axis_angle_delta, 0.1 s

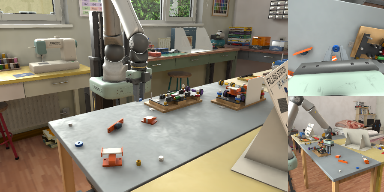R 441 -110 71, 0 0 -100, -24 97 0, 23. Camera 1189 -623 373, -77 56 -31, 58 81 0

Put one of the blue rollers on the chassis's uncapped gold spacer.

position: 2.2 4.6 0.9; rotation: 0.26 0.03 0.96 0.3; gripper: 0.0
